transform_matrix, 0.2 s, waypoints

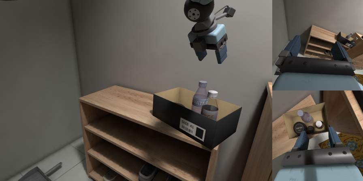R 188 -792 342, 13 -58 -80, -98 -21 0, 60. L 559 65 345, 54 -84 -7, -82 -54 19, 94. Camera -219 -356 408, 88 -35 -34, -37 -93 1
right matrix: 0.167 -0.978 0.128 0.188 -0.786 -0.210 -0.581 -0.792 0.595 -0.003 -0.804 0.342; gripper: 0.060
left matrix: 0.192 -0.821 0.538 0.559 0.043 -0.541 -0.840 0.065 0.980 0.185 -0.068 0.345; gripper: 0.094

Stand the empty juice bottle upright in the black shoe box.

right matrix: 0.166 -0.978 0.128 0.187 -0.789 -0.210 -0.578 -0.786 0.592 -0.005 -0.806 0.351
left matrix: 0.193 -0.821 0.538 0.560 0.042 -0.541 -0.840 0.065 0.980 0.185 -0.070 0.345
